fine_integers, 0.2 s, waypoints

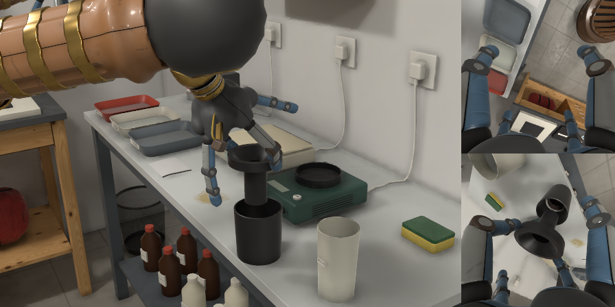R 699 -129 228, 53 10 -84, -18 98 0, 102, tips 0 -60 178, 116 0 177, 0 62 179, -129 0 171. L 553 691 374, 5 -1 -100, -33 -94 -1, 195, tips 0 110 179, 110 0 179, 0 -110 179, -110 0 179. Camera 197 -981 633, 43 82 -37, 88 -48 -4
69894,-12903,22785,-2333,25672,705,10180,0,-5986,17826,11591,2,17723,-27,6154,17857,-12898,2,17108,55279,69113,37351,30955,-5260,875,19540,0,10978,17881,10986,0,17877,0,-10986,17877,-10987,0,17877

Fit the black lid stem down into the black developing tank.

69994,-12949,20521,-2330,25670,703,8688,0,-2754,16750,11582,2,17730,-5,1262,15959,-12906,2,17102,55253,69105,37380,30964,-5259,893,19540,0,10979,17881,10987,0,17877,0,-10987,17877,-10987,0,17877
